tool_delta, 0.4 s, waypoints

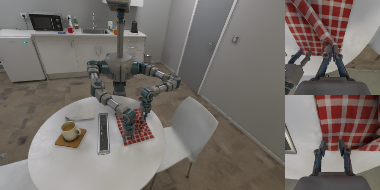R -22 794 587, 1 100 -3, 92 0 40, 39. L 80 722 720, -1 100 -7, 93 4 36, 3. Base. Camera 1562, 6 57 82, 100 -10 0

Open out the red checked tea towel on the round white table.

R500500505500500500500 L500500500500500500503 B500500500
